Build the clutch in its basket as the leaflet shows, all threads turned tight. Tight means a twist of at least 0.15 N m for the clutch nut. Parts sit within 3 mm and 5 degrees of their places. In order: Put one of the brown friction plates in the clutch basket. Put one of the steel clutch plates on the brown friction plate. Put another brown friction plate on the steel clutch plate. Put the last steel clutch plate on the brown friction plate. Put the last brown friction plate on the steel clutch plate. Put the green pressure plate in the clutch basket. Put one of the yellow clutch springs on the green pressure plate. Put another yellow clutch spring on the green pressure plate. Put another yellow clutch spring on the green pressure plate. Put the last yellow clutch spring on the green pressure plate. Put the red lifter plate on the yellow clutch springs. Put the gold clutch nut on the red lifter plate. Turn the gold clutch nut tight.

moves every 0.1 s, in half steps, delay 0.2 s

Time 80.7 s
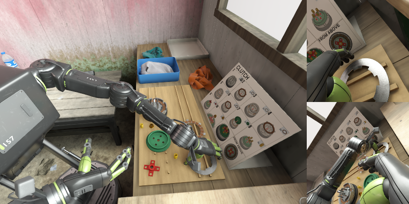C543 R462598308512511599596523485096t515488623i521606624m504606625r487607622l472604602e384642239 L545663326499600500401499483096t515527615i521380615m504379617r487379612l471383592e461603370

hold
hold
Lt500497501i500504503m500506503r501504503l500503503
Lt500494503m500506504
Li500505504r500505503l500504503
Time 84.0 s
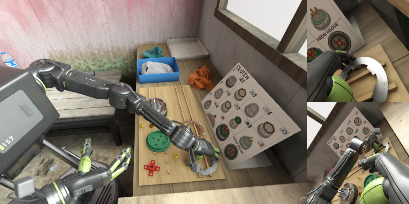C543 R462598308512511599596523485096t515488623i521606624m504606625r487607622l472604602e384642239 L545663326500600500401500483096t516518619i521386620m504387621r487392621l468392600e461603370

L496480501
hold
L497494500
hold
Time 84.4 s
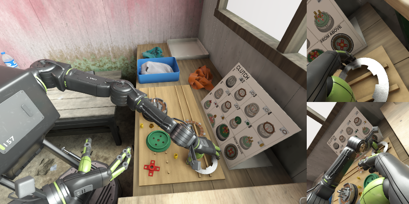C543 R462598308512511599596523485096t515488623i521606624m504606625r487607622l472604602e384642239 L545661326500600500401500483096t516518619i521387620m504387621r487392621l469391599e462601372

hold
hold
L497482503
L493466508499502498500
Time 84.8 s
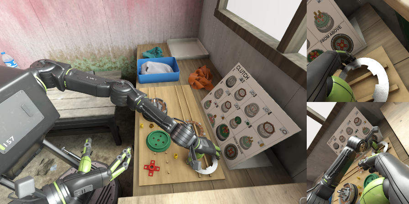C543 R462598308512511599596523485096t515488623i521606624m504606625r487607622l472604602e384642239 L545660326500600500401500483096t516518619i521387620m504387621r487392621l469391599e462601371

L482460522499504498500
L472462541498506501500
L458462560498508501500
L448466573497510500500
